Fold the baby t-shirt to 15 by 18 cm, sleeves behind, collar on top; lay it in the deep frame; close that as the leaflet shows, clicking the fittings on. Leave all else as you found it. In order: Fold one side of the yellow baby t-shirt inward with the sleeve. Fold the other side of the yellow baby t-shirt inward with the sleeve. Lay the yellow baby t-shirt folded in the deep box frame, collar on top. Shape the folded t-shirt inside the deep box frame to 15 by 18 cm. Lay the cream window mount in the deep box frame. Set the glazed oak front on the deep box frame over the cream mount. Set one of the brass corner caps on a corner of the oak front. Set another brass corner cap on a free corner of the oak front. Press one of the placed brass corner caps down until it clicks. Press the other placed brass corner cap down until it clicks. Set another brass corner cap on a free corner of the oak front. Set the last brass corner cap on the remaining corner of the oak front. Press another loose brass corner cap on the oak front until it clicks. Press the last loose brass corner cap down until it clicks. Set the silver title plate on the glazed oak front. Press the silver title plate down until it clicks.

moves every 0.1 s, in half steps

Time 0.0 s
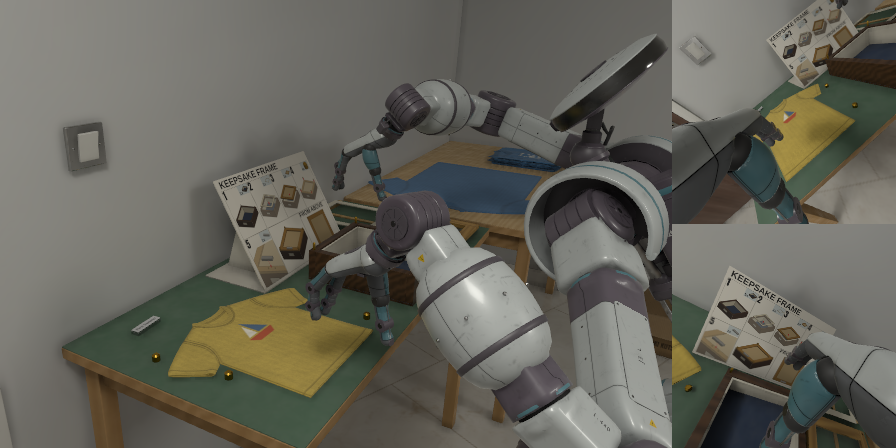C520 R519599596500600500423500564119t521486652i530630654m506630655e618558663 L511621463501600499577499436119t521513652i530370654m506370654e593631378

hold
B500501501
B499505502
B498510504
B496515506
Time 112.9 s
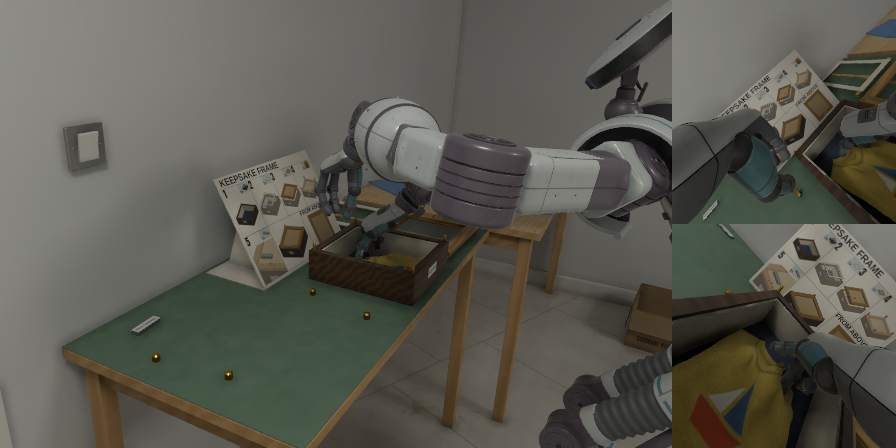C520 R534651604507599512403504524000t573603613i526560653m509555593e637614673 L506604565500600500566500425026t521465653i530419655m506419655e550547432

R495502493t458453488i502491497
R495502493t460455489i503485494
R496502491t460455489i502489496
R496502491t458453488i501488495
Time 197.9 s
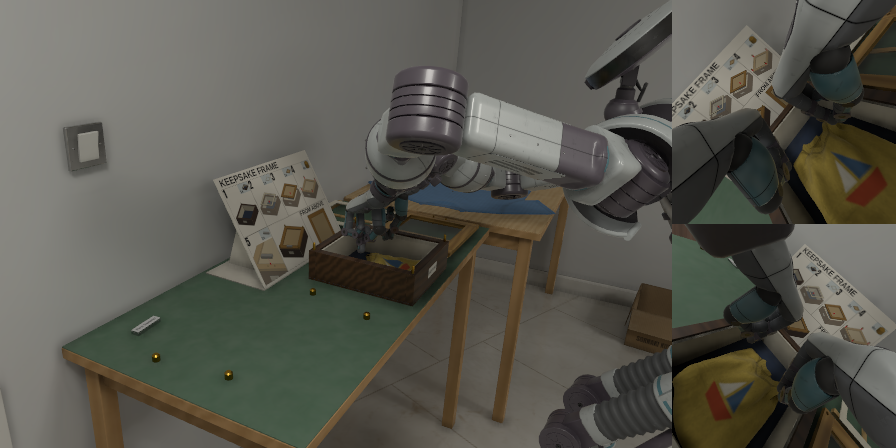C520 R540633607502600505401501515000t519554652i525565654m509556579e643613679 L521635581494599489565495424000t530446600i526440654m509445593e536530462

R485474520496494501500t506527487i506472486 L488470479503508498500
R481476525496492501500t505520490i505479490m500501497 L487472478503508498500
R480476527496492501500t504513494i504486494m500501497 L488472476503508498500
R481478528496492501500t503506497i503493498m500501497 L487474475503508498500
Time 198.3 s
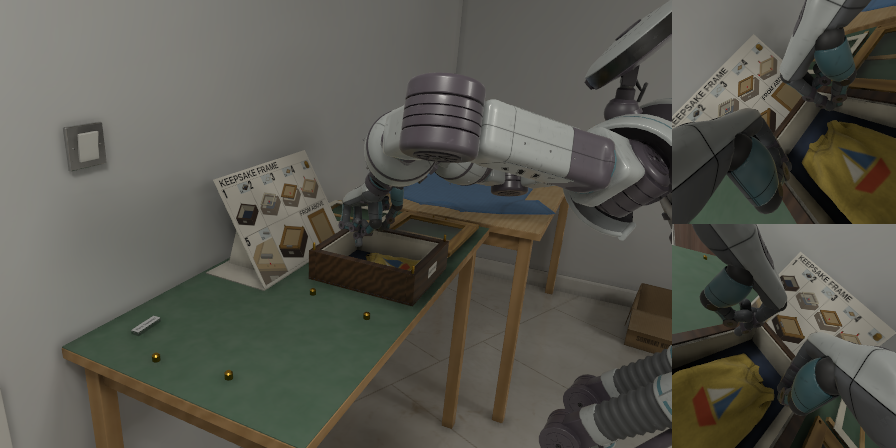C520 R537628611502600502401501510000t519552652i525565654m509557576e644610681 L519629578494599491562496421000t530445600i526441654m509445593e540531453

R481480525497492502500t502499499i502501500 L487474475504506495500
R483484524497494502500t501498500i500502501m500499503 L486476473504506495500
R485486518498496501500m500498507 L486476476503506498500
R487486516498496501500m500498508 L484478474503504498500
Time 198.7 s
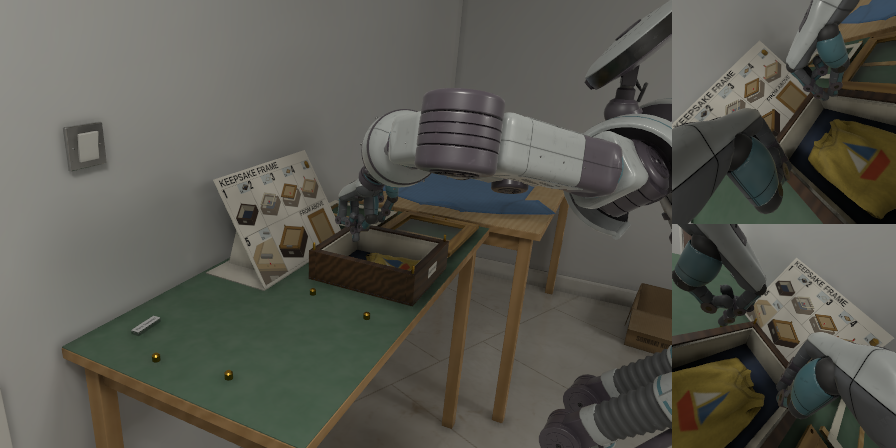C520 R533624616501600500400501505000t520550651i527567655m509556577e645609682 L516624572497600494557497418000t530445600i526441654m509445593e545535443

R488486514500496500500t502515494i502485494m500498507 L484476474503504498500
R488488514500496500500t504531485i505469483 L485478472503504498500
R488488511500496500500t506539479i507462476m500500499 L485480472503504498500
R489490512500496500500t505531484i505469482m500500496e499486506 L485482472503504498500
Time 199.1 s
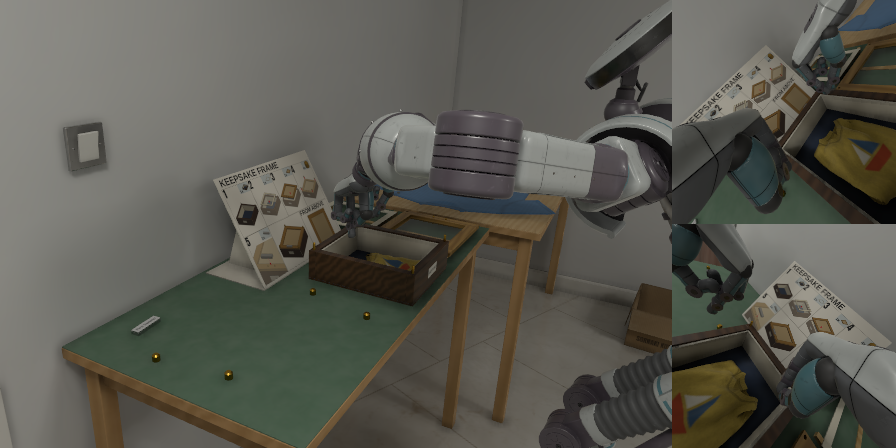C520 R531621619501600500400501502000t517554650i525563653m509554583e644607682 L513619567498600497555499416000t530445600i526441654m509445593e549541435

R491492511500496500500t507523489i507477488 L485480472503504498500
R490494510500496500500t504489502i501507503m499500512 L484480470503504498500
R490494507500496500500t504491502i502507503 L484484470
R493496505t503491502 L489490481502502499500
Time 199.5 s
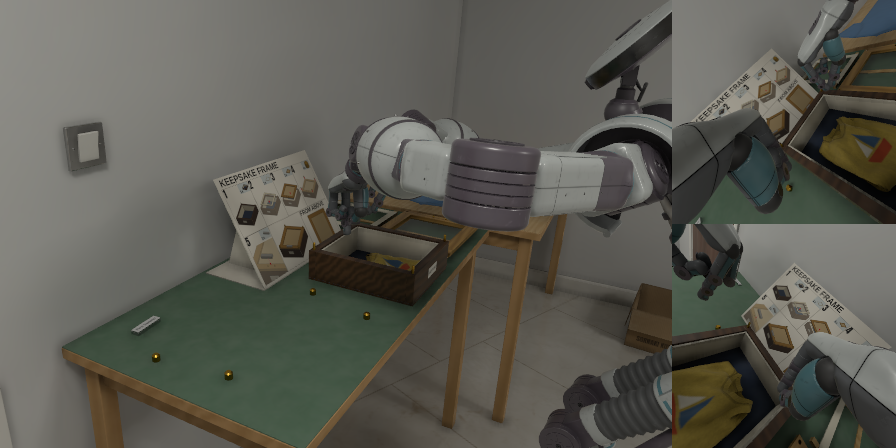C520 R529620621501600500400501499000t518549650i526567655m508554590e644605683 L510615561499600500552500415000t530445600i526441654m509445593e553548428

Rt501494501i501502501
Rt501496501i500499500
Ri499497500
Rt501501499i500491497m500500499
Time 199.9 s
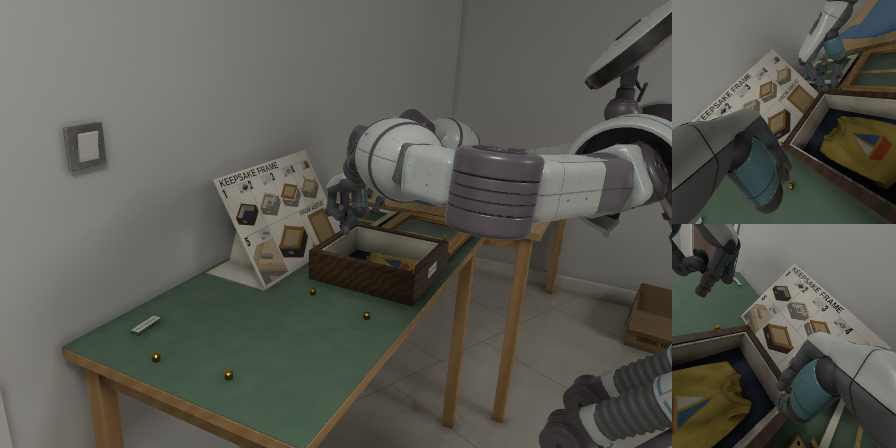C520 R529620621501600500400501499000t520543652i527569656m508555593e644605683 L510615560500600500552500415000t530445600i526441654m509445593e553550427

Rt503519493i503475489m501499496
Rt505535485i507461479
R505496511500496500500t504528488i507473485 L502502510
R515492531500488500500t502508496i502496496m500500501 L509508530498498501500
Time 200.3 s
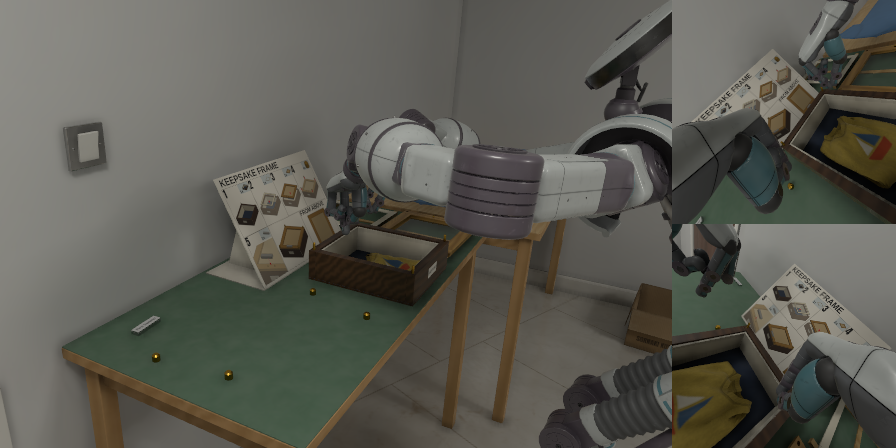C520 R529619621501600500400501498000t519547650i526559653m509554590e644605683 L510615560500600500552500415000t530445600i526441654m509445593e553549428

R520486549500484500500t502485501i498526503m500500503 L513514547498496501500e472450547
R523486557498482501500t501476503i498531503 L516516555498494501500
R519486555498482501500t500477503i497529503 L516518550498494501500
R520490552500482500500t500487502i498513500 L514518544498494501500
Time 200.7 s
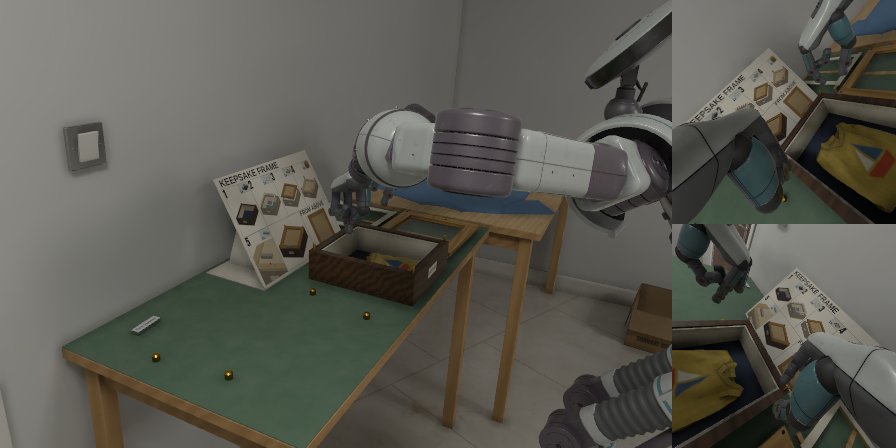C520 R533617632500600500401500486022t520529652i524588656m509554592e652603689 L512618570499600498555499417000t530445600i526441654m509445593e547538438

R520488552500482500500t500497500 L513520540
R519492555500482500500i499499499 L513520540500496500500
R518494556500482500500t501501500e534490520 L512520538500494500500
R519494555500482500500e534488520 L511520536498494501500
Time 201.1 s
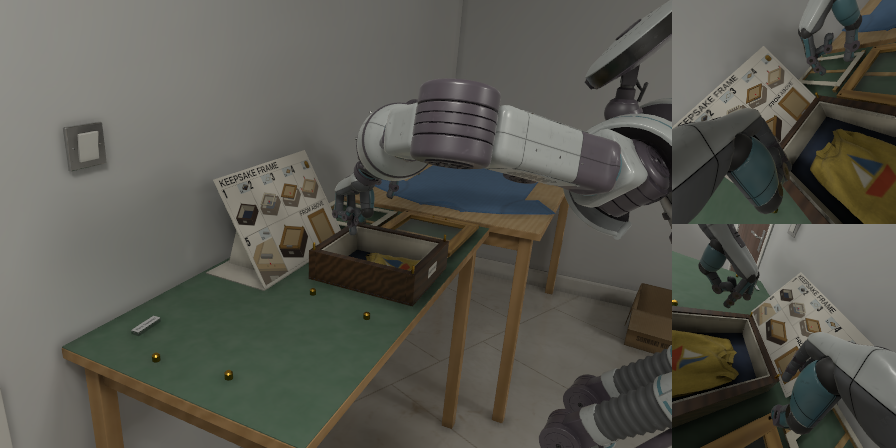C520 R537615643500600500404500473026t520526652i523590655m509554592e659602693 L515622578499600497558498419000t530445600i526441654m509445593e542531449

R519496555500482500500t501501501i500499500 L509522533500494503500
R516498555500482500500 L507524531
R516500555500480500500 L506524530500494500500
R515498556500478500500t500501500 L506522530500494500500
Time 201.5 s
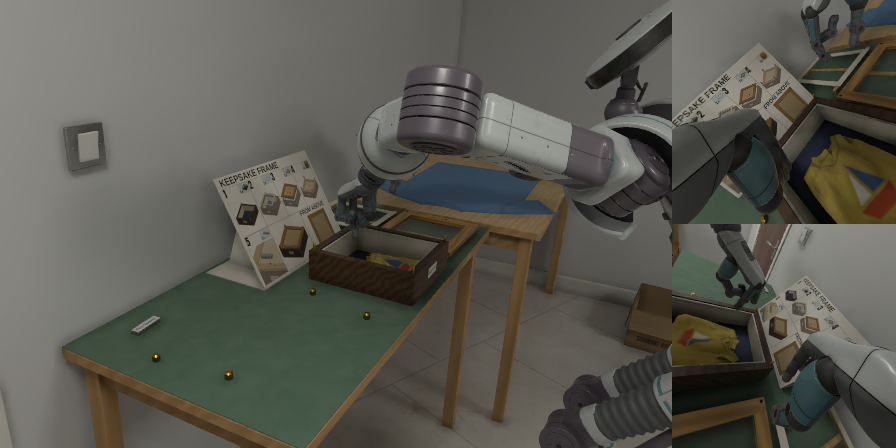C520 R540614654500600500408500461025t521526653i523589655m509554592e665601696 L517627585498600497561498421000t530445600i526441654m509445593e538528458

R516500557500478500500t500501500i499499500 L508524529498494501500
R514500558500478500500 L507526527498496501500
R513500557499478498500 L506528523498494501500
R514500554499478498500 L504532517
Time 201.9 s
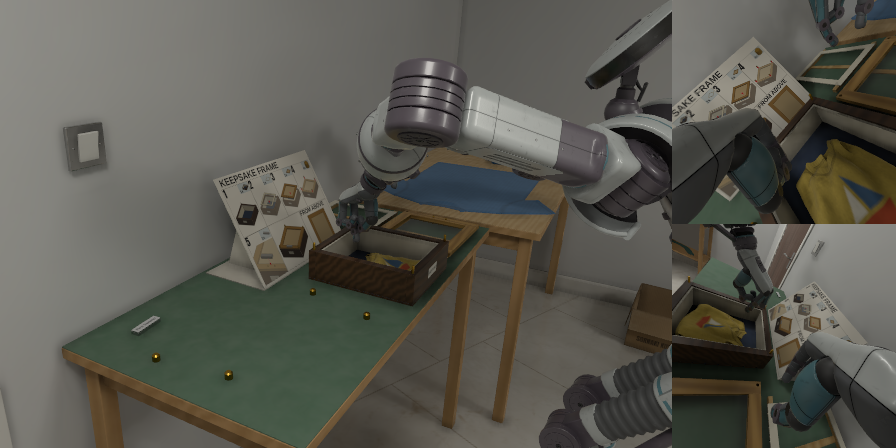C520 R544614665500600500416500447024t521527653i522589655m509554592e668600697 L518632590498600495564498423000t530445600i526441654m509445593e535527467

R514500554500478500500 L501536509501496502500
R514500554500482500500e507488507 L500542503
R512500552500484500500 L500550500500498500500
R514500551502484499500 L498558501
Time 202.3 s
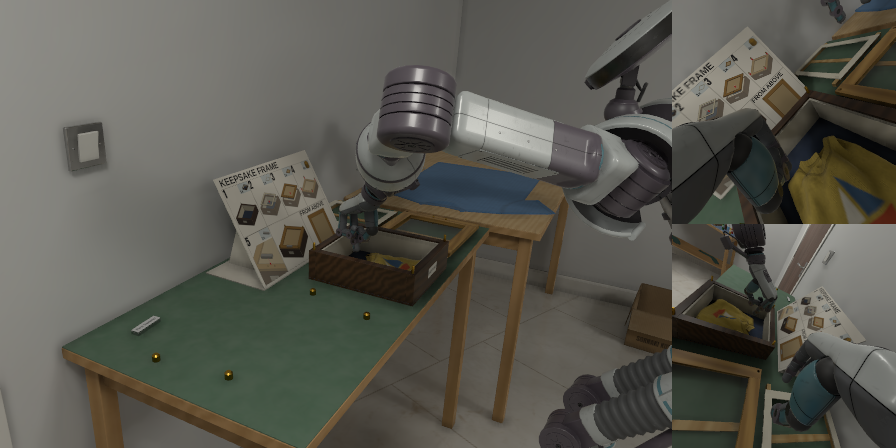C520 R546614676500600500424499435024t521527653i522588655m509554592e669598698 L518640591498600495566498425000t530445600i526441654m509445593e532531471

R510500539500488500500 L498550501
R505500521 L500528500
hold
hold
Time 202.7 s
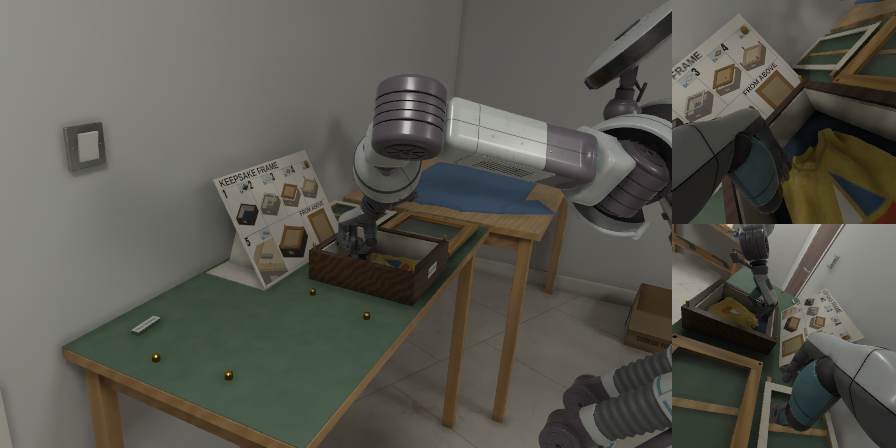C520 R548614682500600499427499431024t521527653i522588655m509554592e669598699 L518647592498600495566498425000t530445600i526441654m509445593e531534473

hold
hold
L498506501
L500510500
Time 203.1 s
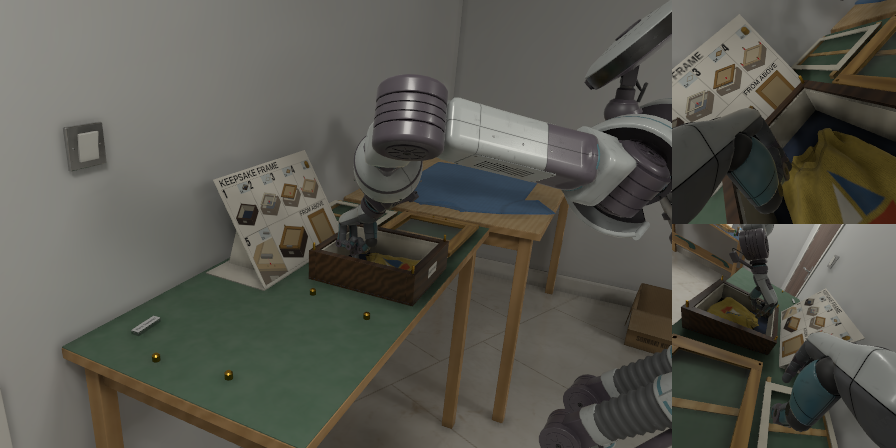C520 R548614681500600500427499432024t521527653i522588655m509554592e669598699 L518647591498600495566498425000t530445600i526441654m509445593e531534473

L500512500
R500500500 L500510500
L500510500
L500510500
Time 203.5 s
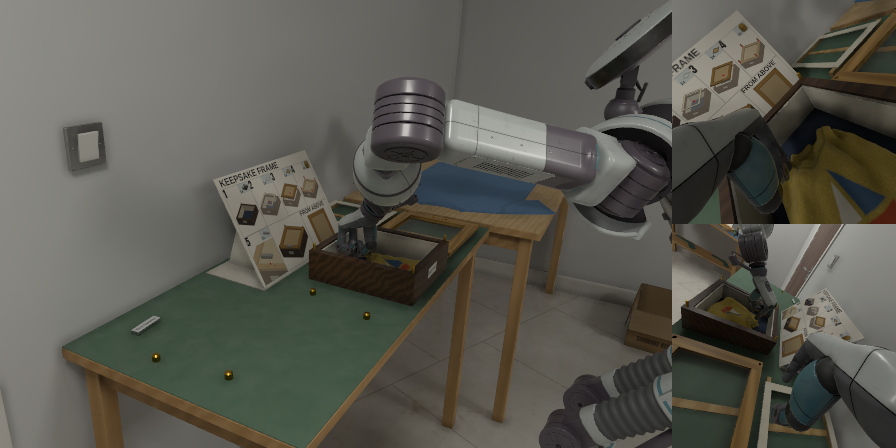C520 R548614681500600500427499432024t521527653i522588655m509554592e669598699 L518649591498600495566498425000t530445600i526441654m509445593e530535474

L500512500
L500512500
L500512500
L500510500501500502500
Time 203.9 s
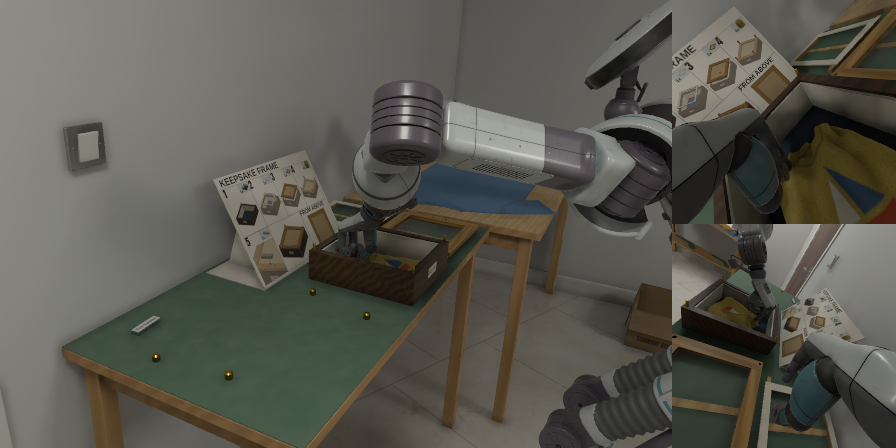C520 R548614681500600500427499432024t521527653i522588655m509554592e669598699 L518652591498600495566498425000t530445600i526441654m509445593e529537475

L500510500
L500510497
L500500500
hold
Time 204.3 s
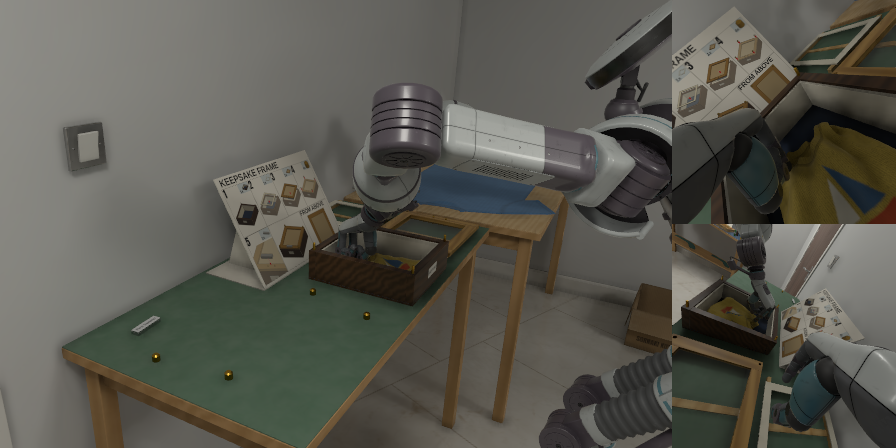C520 R548614681500600500427499432024t521527653i522588655m509554592e669598699 L518652591497600496566499425000t530445600i526441653m509445593e529538474

hold
hold
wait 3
L502502496
L504502495
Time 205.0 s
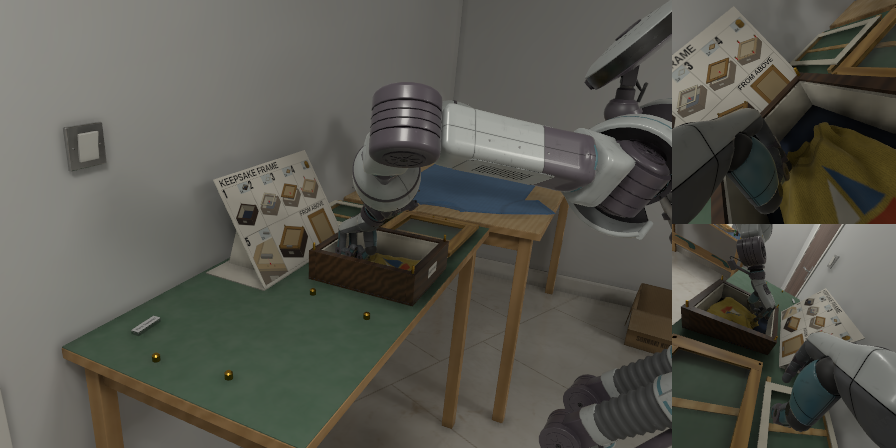C520 R548614681500600500427499432024t521527653i522588655m509554592e669598699 L518652591497600496566499425000t530445600i526441653m509445593e529537474

L507502495
L507502495i500501500
L507502495
L505504497i500501500
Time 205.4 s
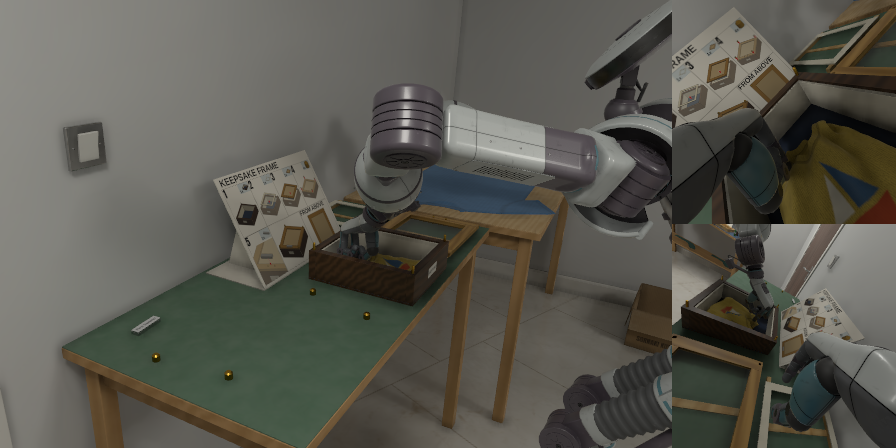C520 R548614681500600500427499432024t521527653i522588655m509554592e669598699 L520652590497600496566499425000t530446600i526440654m509445593e530538473

L505504497
L507502495
L507502495
L505504497
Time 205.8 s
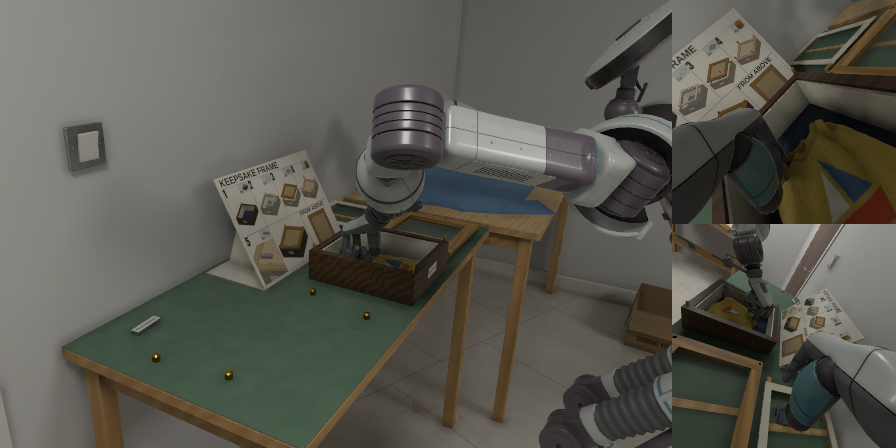C520 R548614681500600500427499432024t521527653i522588655m509554592e669598699 L521652590497600496566499425000t530445600i526441653m509445593e530538473

L503504498
hold
hold
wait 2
L500484500
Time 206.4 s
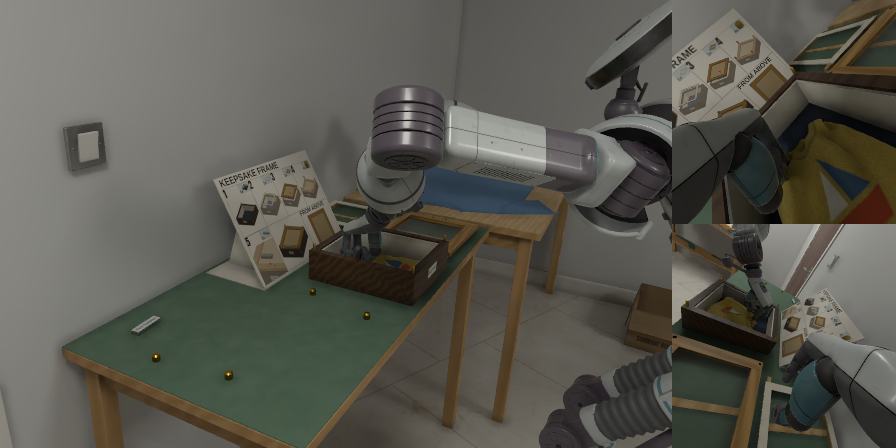C520 R548614681500600500427499432024t521527653i522588655m509554592e669598699 L521652589497600496566499425000t530445600i526441653m509445593e530538472

L502468499
L500456500
L502456499
L499454498
